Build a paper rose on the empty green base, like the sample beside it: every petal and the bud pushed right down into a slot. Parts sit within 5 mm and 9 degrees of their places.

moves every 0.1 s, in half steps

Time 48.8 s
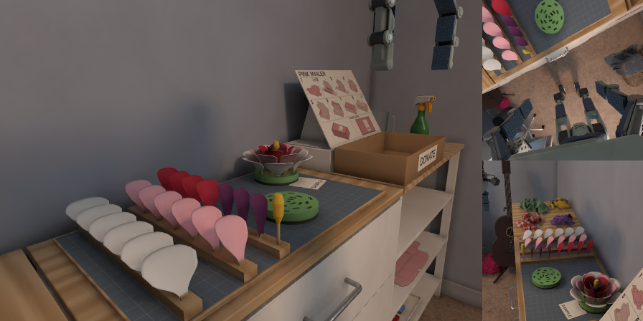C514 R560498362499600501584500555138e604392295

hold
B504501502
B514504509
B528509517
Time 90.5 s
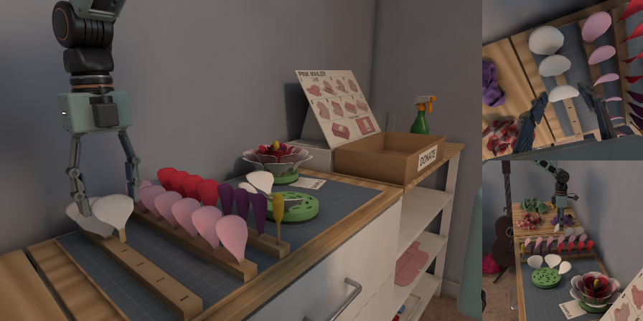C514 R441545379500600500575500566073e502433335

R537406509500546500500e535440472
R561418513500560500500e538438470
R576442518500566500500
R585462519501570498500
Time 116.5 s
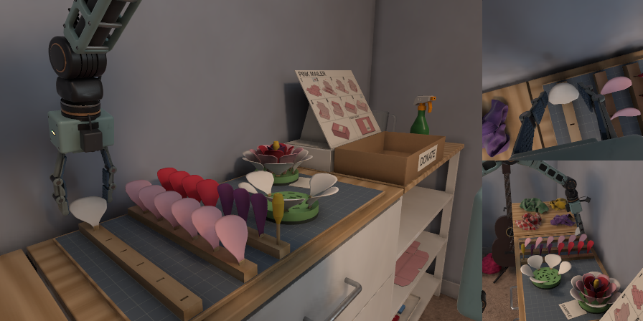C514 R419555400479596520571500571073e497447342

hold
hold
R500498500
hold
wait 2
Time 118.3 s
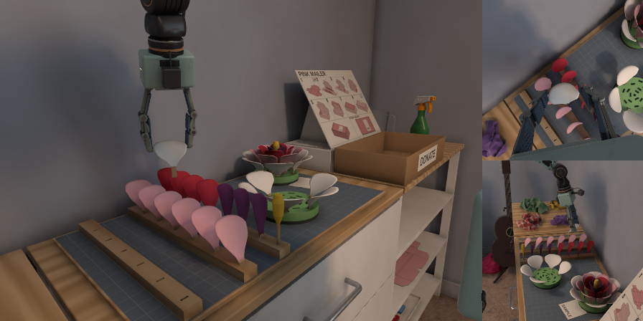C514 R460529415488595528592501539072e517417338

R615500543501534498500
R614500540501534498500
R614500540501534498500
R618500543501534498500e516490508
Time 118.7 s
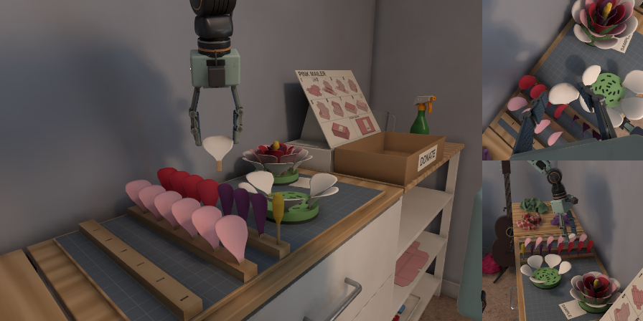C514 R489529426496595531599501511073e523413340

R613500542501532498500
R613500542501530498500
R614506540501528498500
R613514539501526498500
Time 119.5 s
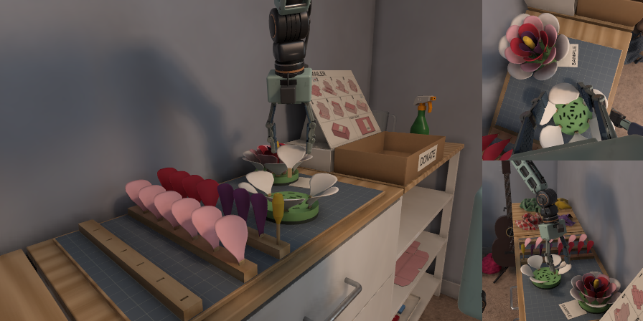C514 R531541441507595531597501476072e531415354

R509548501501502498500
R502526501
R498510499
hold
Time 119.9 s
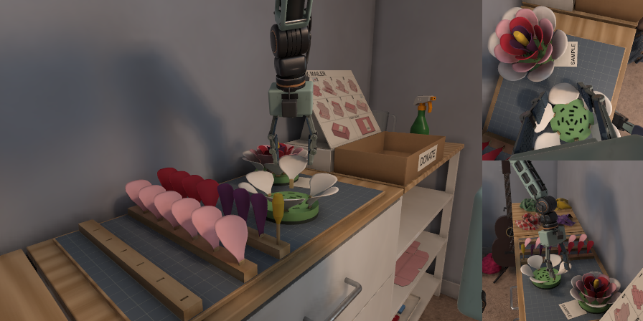C514 R531547441508595531597500475072e530419357

hold
R500500500
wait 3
R498508496
R495514492
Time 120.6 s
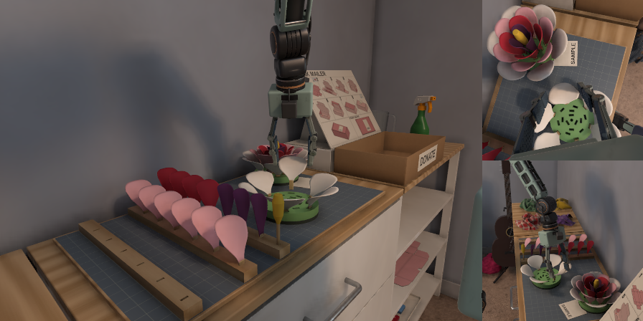C514 R531547441508595531597500475073e529419357

R496514495
R500510500
R502508504
R501508503
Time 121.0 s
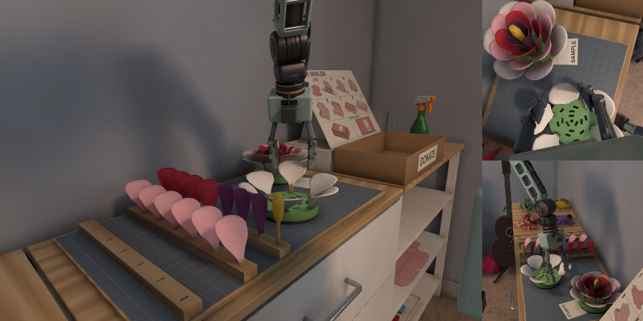C514 R531550441508595531597500475073e529420358

R500510500
R500514500
R502522504493500503500
R503524507487500506500
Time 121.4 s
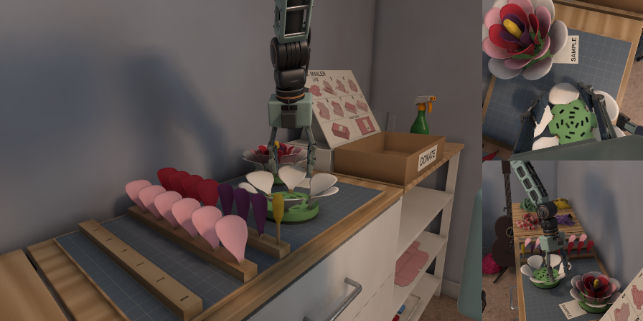C514 R531553441507595529597500476072e529422361

R503518507488500504500
hold
hold
hold
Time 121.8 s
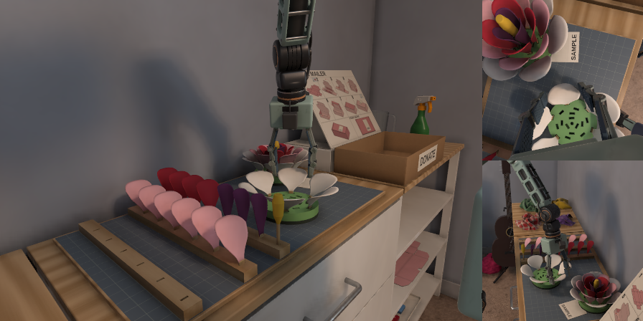C514 R531555442506597524597500476075e532424364

R500502500500500500514
hold
hold
R500498500
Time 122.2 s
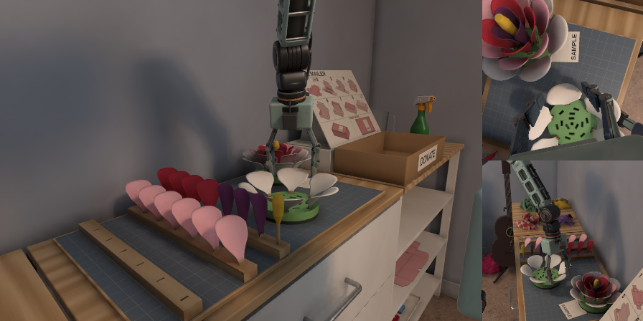C514 R531555442506597524597500476089e532424364

R499496502
R502484511
R504468517
R492446490499492502500
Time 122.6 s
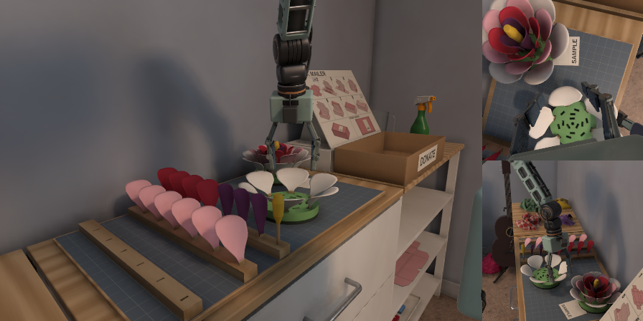C514 R532552444506597524597500476089e532423364

R475434450496480500500
R457450415493468500500
R446474392490462501500
R443492385488456500500
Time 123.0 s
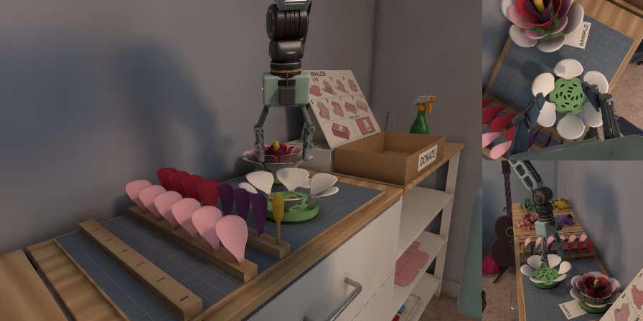C514 R524541428500598521600501496089e536411352

R442498384487452499500
R443502385487450499500
R443502385486450496500
R443500385486450496500
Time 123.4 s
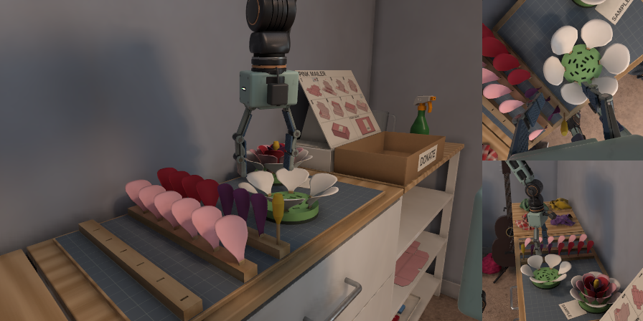C514 R510541400496599510593500537089e538405343

R442500384487450494500
R444502383489454495500
R445504386489460495500
R452506400492470495500
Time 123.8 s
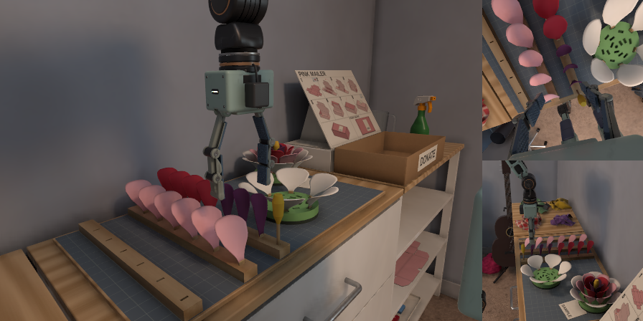C514 R499542377498600503578500563089e536403335

R462506423495480497500
R475510450497488498500
R487510475
R495508492
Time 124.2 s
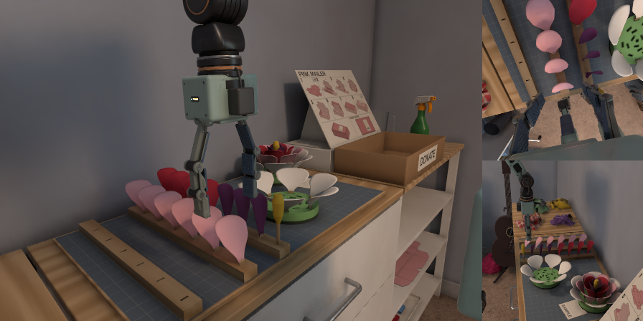C514 R493543365500600501571499571089e533403331

R498504499499500502500
hold
hold
hold
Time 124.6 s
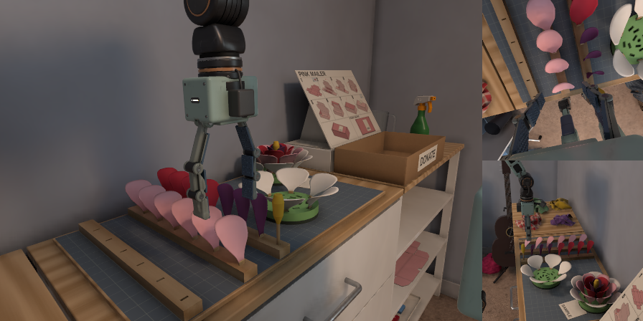C514 R493544365500600500571500571089e533403332

R500520500500500500487
R500542500
R500548500
R500540500
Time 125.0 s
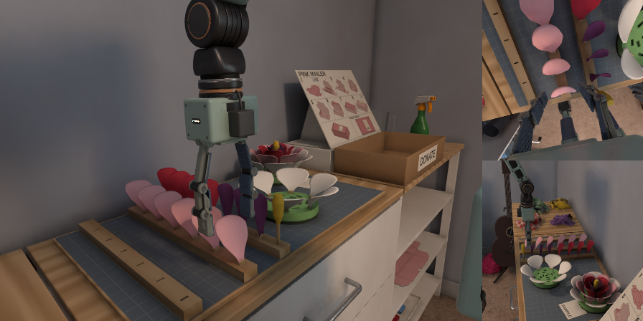C514 R493552365500600500571500571076e529407335

R500522500
R500506500
hold
hold
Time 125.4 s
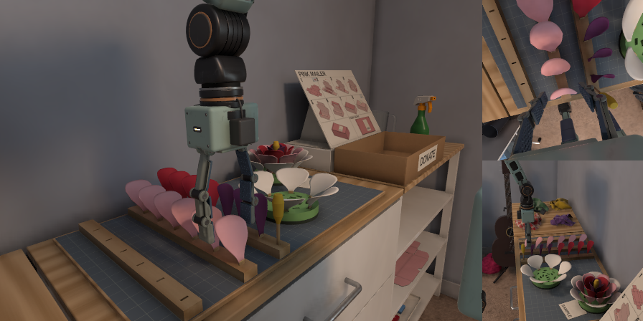C514 R493554365500600500571500571076e527408336

R500500500500500500476
hold
hold
hold
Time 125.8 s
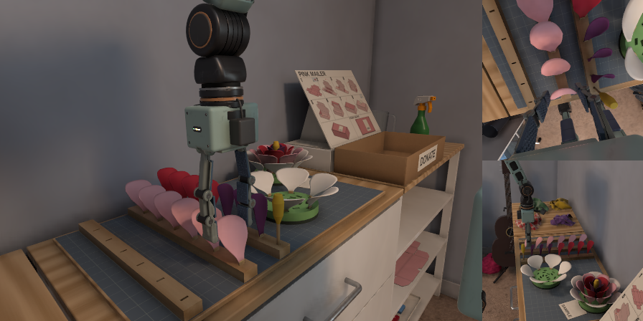C514 R493554365500600500571500571060e527408336

hold
hold
R500502500500500500493
hold
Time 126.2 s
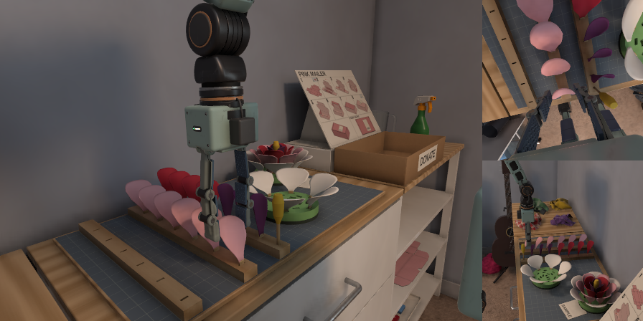C514 R493554365500600500571500571053e527408336

hold
R500502500
hold
R500500500
R500498500
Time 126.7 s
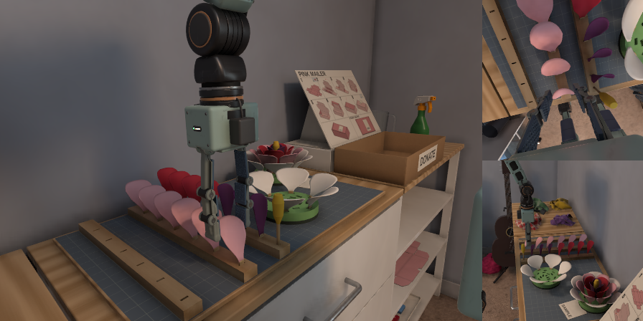C514 R493554365500600500571500571052e527408336

R500496500
hold
hold
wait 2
R500498500
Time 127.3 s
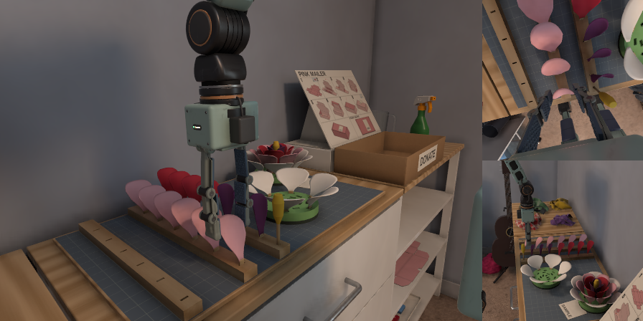C514 R493553365500600500571500571051e528408336

hold
hold
hold
R500482500
R501458503
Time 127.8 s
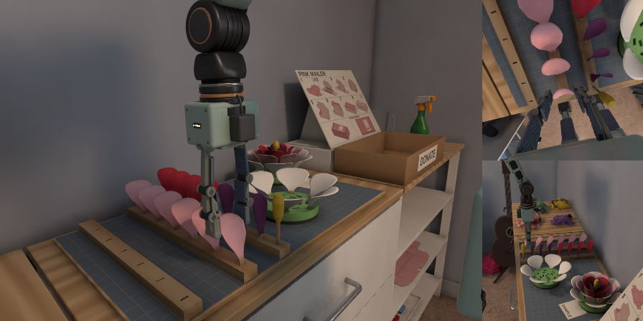C514 R493551365500600500571500571051e529407335

R502426508500502500500
R507402519500506500500
R517400544500512500500
R528416571500518500500
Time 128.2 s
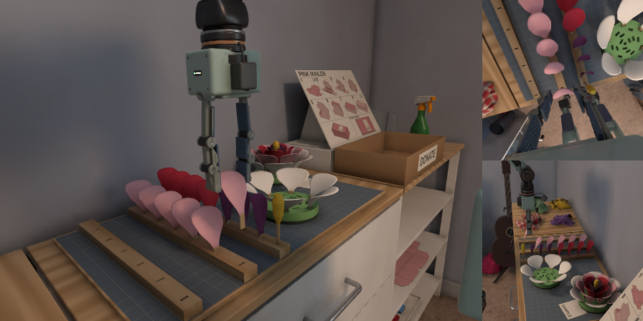C514 R495533370499600501574500567051e540399329

R535442597500522500500
R542466608500522500500
R545486615500524500500
R545496619503526499500e484522547
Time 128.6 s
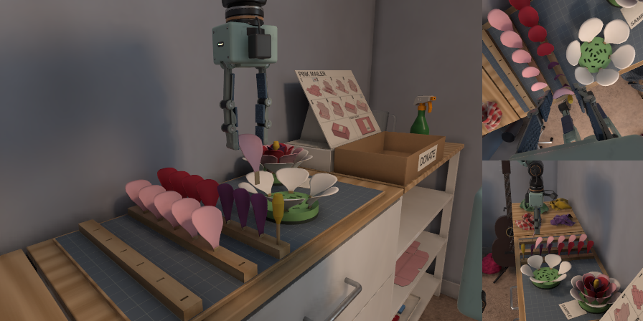C514 R503524392499600501584501554051e544400335

R546502617503526499500
R545504615503524499500
R546508617503524502500
R544518616503522502500
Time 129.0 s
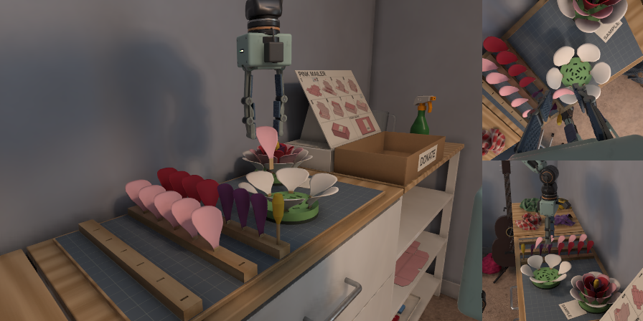C514 R513524418499600502593500538051e541406348

R540540604503518499500
R534562588503516499500
R521574556
R510572525502504501500
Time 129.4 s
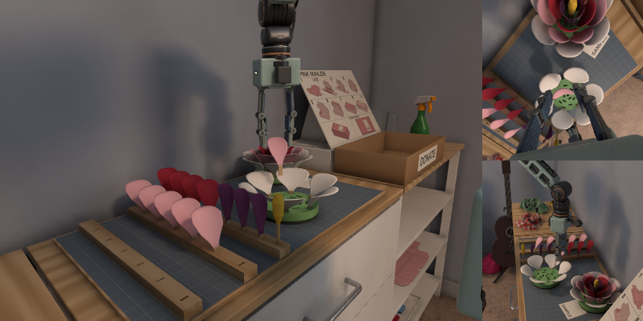C514 R521536436499600502596500527051e539418363

R501552506
R498528499
R499512497503500499500
hold
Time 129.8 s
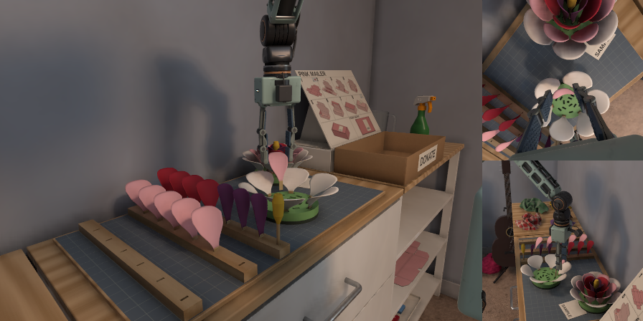C514 R521544437499600503597500526051e538422366

hold
hold
hold
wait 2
R502508494
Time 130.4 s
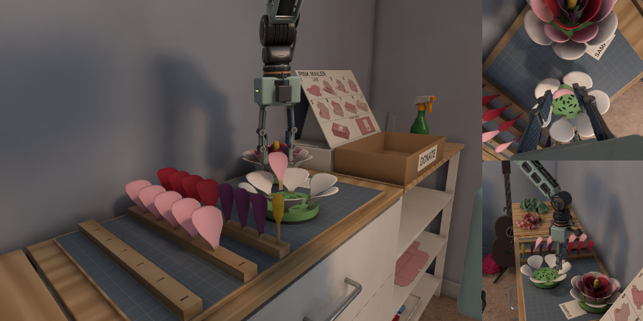C514 R521544437499600504597500526051e537422366

R502516489
R500516493
R498512499
R499508502
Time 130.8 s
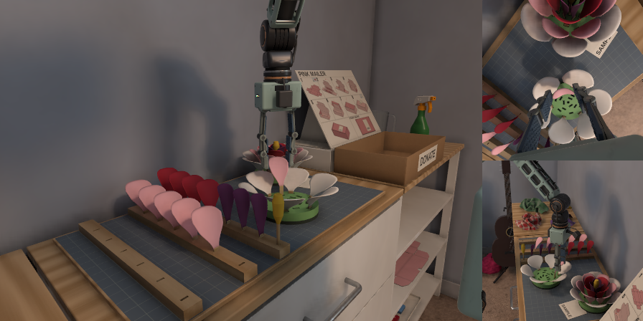C514 R521547436499600503597500526051e537422366

R500508500
R500510500
R502514501
R500520507493500500500
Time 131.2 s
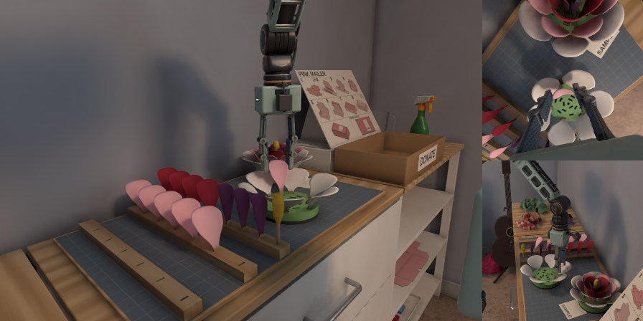C514 R521549436499600503597500526051e537424367

R499524509486500500500
R498518506488500500500
hold
hold
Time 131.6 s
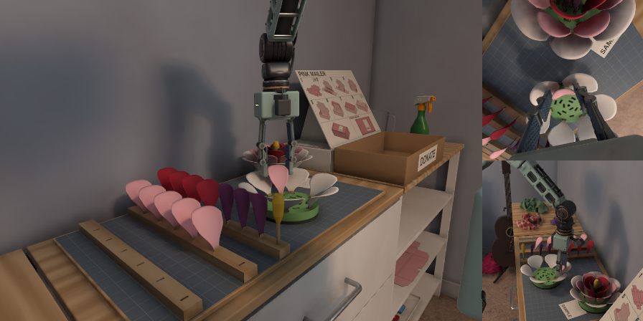C514 R521552437500600496597501526053e537429372

hold
R500502500500500500514
hold
hold
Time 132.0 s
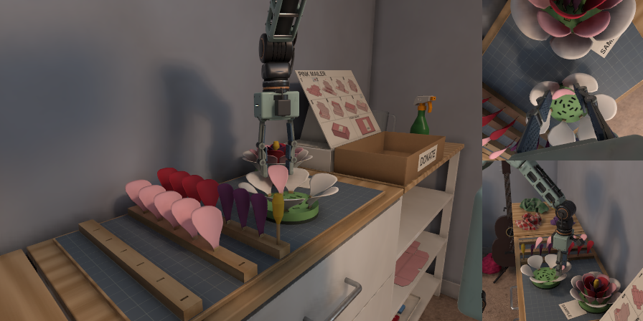C514 R521553437500600496596501526058e537429372

hold
hold
hold
R501490503
R499472509
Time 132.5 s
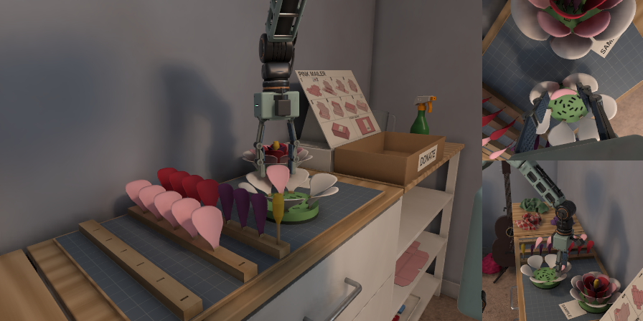C514 R521552437500600496596501526066e537429372

R487456494500496500500
R471452460500490500500
R452460426500484500500
R440476404503478499500
